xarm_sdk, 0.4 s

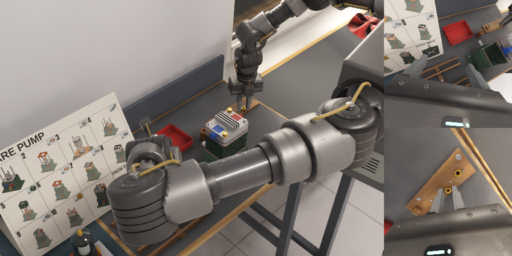R 559 -225 28, 0 0 -100, -65 -76 0, 20. L 519 280 196, 48 -46 -75, -69 -72 0, 94. Camera -101 934 1128, 45 -59 -67, -79 -61 0
right.set_servo_cartesian([558.5, -225.4, 28.4, 179.9, 0.1, -40.8])
right.set_gripper_position(157)
left.set_servo_cartesian([518.7, 280.2, 196.2, 179.9, -41.6, -43.8])
left.set_gripper_position(728)

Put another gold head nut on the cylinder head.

right.set_servo_cartesian([558.3, -226.1, 24.8, 180.0, 0.0, -40.9])
left.set_servo_cartesian([518.7, 280.0, 196.2, 179.9, -41.6, -43.8])
